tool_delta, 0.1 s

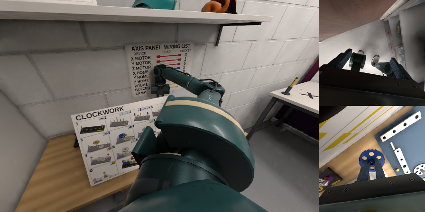R 6 395 621, 1 100 0, 100 -1 5, 17. L -284 647 -115, -8 99 8, 18 -7 98, 110. Base. Head -72 34. Camera 1312, 0 57 82, 100 0 0

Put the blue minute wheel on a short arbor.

R482449480500499502483 L500500500 B500500500 E501500
